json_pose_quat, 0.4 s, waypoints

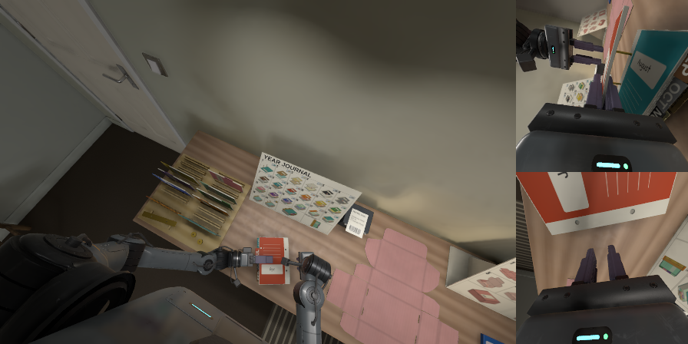R 244 -156 99, -2 3 -100, 88 47 0, 24. L 197 -36 96, 47 -88 -8, -4 7 -100, 8. Base. Head 29 68. Camera 210 27 982, 33 18 -93, 48 -88 0
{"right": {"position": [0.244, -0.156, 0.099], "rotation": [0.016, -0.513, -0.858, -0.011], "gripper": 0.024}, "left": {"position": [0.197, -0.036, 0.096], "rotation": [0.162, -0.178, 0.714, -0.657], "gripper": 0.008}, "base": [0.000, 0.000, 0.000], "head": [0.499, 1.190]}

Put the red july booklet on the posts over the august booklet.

{"right": {"position": [0.244, -0.156, 0.100]}, "left": {"position": [0.202, -0.044, 0.090], "rotation": [0.161, -0.177, 0.715, -0.657], "gripper": 0.005}}
